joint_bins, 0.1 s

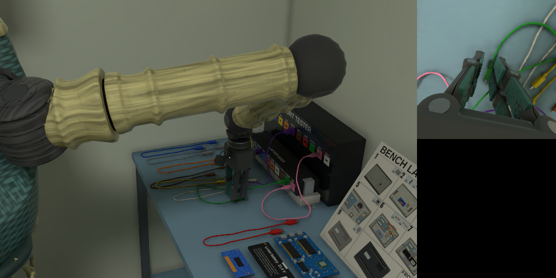R joints 109 51 41 109 91 54 -94, 670 -325 46, -1 0 -100, 55 83 0, 20. Torso joints 776. Base. Camera -471 -927 862, 76 47 -45, 53 -85 2

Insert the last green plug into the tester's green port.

125 126 128 126 128 126 128 46 128 128 128 128
